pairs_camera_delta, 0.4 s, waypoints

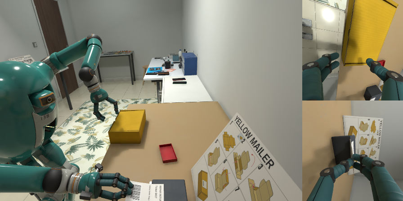R -73 281 543, 99 13 -2, 11 -91 -40, 0, tips 0 -5 144, 12 7 146, -12 7 146. L -219 76 918, 40 86 33, 92 -38 -11, 65, tips 0 42 145, 12 -40 146, -12 -41 146. Base. Camera 1357, -7 -92 -39

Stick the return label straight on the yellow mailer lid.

R: position x=-53 y=-35 z=-10 rotation rx=+0.0 ry=-0.9 rz=-0.4 thumb thumb_x=+0 thumb_y=+14 thumb_z=-8 index index_x=+0 index_y=-13 index_z=-6 middle middle_x=+0 middle_y=-13 middle_z=-6 | L: position x=+0 y=-1 z=+0 rotation rx=+0.0 ry=+0.0 rz=-0.1 thumb thumb_x=+0 thumb_y=+1 thumb_z=+0 index index_x=+0 index_y=+0 index_z=+0 middle middle_x=+0 middle_y=+0 middle_z=+0 | base forward=+0 left=+0 turn_left=+0.0
